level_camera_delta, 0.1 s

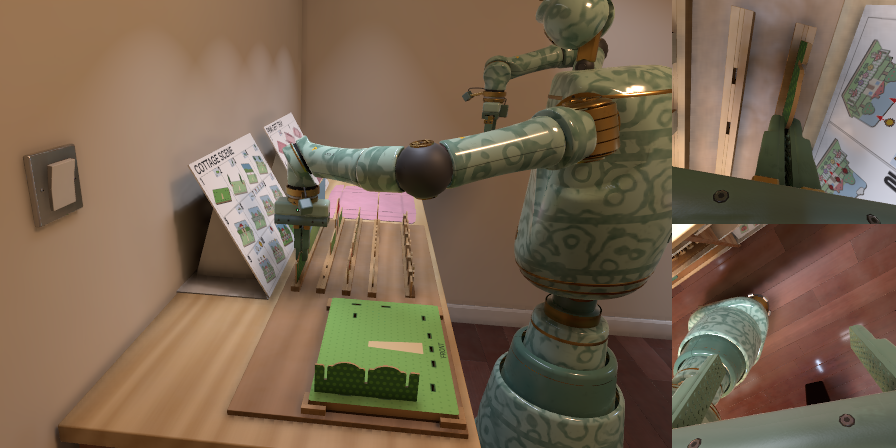R 486 229 1525, 1 100 0, 39 0 92, 110. L -59 402 972, 0 100 0, -99 0 10, 2. Base. Camera 461, 1 32 95, 100 -3 0

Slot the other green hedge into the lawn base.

L500497500500500500498 B500500500
